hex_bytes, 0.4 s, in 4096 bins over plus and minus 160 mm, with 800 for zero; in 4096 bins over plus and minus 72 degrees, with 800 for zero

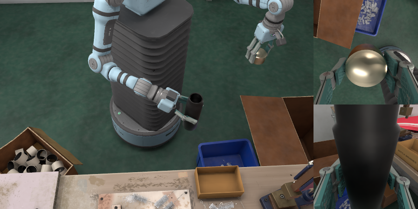R 165 909 614, 90 29 -33, -35 1 -94, 60. L 416 770 806, 0 100 0, -93 0 -36, 62. Camera 1022, 1 81 59, 100 -1 0

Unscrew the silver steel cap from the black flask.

765B5A5876AC7FC85C9808008008008008008009B7
